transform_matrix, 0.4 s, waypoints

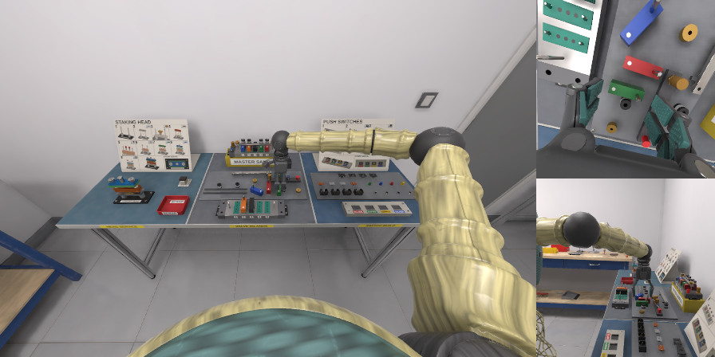R 770 -182 74, 1 -1 -100, 99 -16 1, 79. Head -10 42. Camera 133 -15 684, 73 -12 -67, -17 -99 0
matrix: 0.163 0.987 0.011 0.770 0.987 -0.163 -0.006 -0.182 -0.004 0.012 -1.000 0.074; gripper: 0.079
head: -0.169 0.733

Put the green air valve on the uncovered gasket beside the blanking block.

matrix: 0.163 0.987 0.011 0.771 0.987 -0.163 -0.006 -0.181 -0.004 0.012 -1.000 0.029
